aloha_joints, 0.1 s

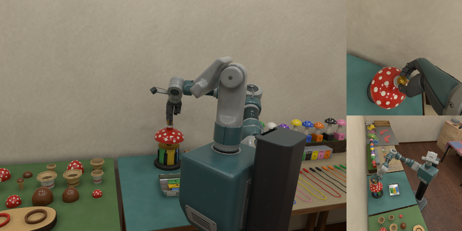R joints 129 54 -119 95 76 -84 79, 591 -319 242, 0 1 -100, 74 -67 -1, 21, tips 14 27 124, 24 63 125, 6 64 125, -10 43 56, -22 42 51. Torso joints 593. Base. Camera -314 581 653, 67 -68 -29, -70 -71 5
[2.250, 0.944, -2.074, 1.663, 1.326, -1.470, 1.379, 0.22, 0.014, 0.027, 0.124, 0.024, 0.063, 0.125, 0.006, 0.064, 0.125, -0.010, 0.043, 0.056, -0.022, 0.042, 0.051, 0.593, 0.000, 0.000, 0.000]

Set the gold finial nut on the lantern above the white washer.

[2.211, 0.773, -2.109, 1.515, 1.391, -1.722, 1.817, 0.07, 0.019, 0.047, 0.118, 0.023, 0.055, 0.122, 0.006, 0.056, 0.122, -0.010, 0.043, 0.056, -0.021, 0.041, 0.052, 0.594, 0.000, 0.000, 0.000]
